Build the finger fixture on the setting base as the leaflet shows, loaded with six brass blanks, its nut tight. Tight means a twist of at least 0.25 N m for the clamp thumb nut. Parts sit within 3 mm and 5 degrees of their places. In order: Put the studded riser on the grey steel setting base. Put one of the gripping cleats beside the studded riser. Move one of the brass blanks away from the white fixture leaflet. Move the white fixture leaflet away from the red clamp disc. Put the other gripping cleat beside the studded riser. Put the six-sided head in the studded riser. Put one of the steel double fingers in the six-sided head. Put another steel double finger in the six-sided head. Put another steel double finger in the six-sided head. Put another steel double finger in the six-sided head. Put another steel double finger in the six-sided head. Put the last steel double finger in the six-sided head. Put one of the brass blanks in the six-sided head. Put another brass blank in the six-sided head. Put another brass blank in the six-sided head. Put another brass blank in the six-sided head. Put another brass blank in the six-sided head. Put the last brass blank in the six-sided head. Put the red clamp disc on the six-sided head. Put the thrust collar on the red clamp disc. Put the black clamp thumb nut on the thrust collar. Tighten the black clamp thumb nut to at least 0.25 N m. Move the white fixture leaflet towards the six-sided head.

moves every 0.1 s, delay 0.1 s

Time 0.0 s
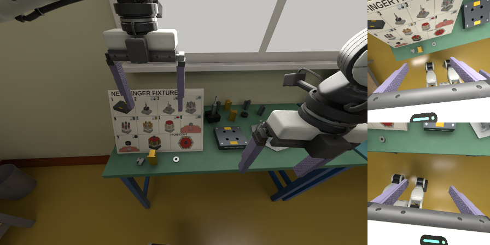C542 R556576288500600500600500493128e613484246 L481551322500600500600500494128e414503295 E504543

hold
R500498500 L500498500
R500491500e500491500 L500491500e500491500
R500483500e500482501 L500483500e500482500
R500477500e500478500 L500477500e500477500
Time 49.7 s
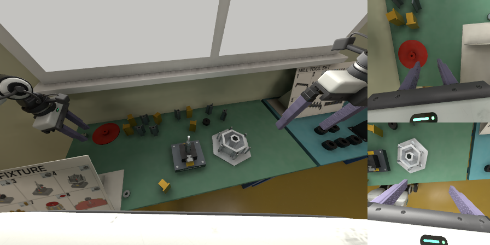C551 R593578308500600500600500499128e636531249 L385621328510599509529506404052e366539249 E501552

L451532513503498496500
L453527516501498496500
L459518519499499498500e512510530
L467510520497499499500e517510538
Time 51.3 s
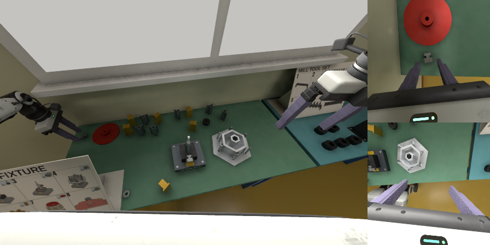C551 R593579308500600500600500499128e636531249 L358646341516598506535500406052e382554276 E501552

L501509501500500500460
L500502500500500500460
hold
L500500500500500500465
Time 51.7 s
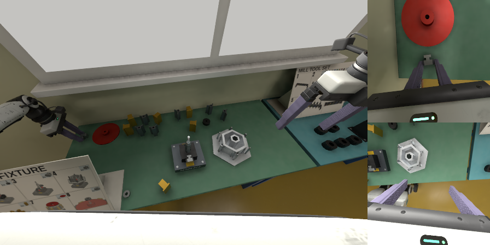C551 R593579308500600500600500499128e636531249 L358648341516598506535500406034e383555277 E501552

hold
L500499500
L502495499501501500500
L505491497503502500500
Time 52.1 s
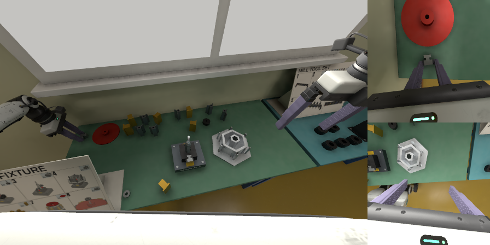C551 R593579308500600500600500499128e636531249 L359648341516598506535500406034e382554275 E501552

L515490493505505499500
L525489490506508498500
L535490489505512498500
L545490490503515500500
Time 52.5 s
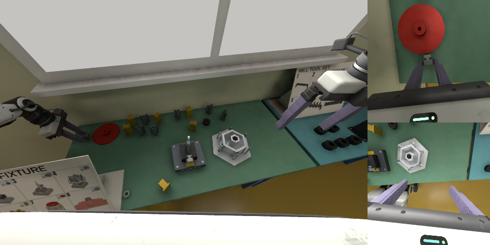C551 R593579308500600500600500499128e636531249 L369643337518598512523507403034e372548262 E501552

L552491492502517502500
L556492492501518503500
L558492492499519503500
L558491493499519503500
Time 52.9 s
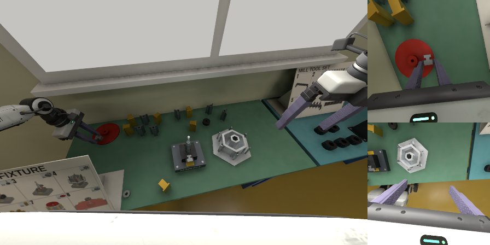C551 R593579308500600500600500499128e636531249 L393640334516598509496510401034e370545259 E501552

L558492493499519503500e506497514
L558492493499519503500
L558491493499520502500
L558491493499520502500
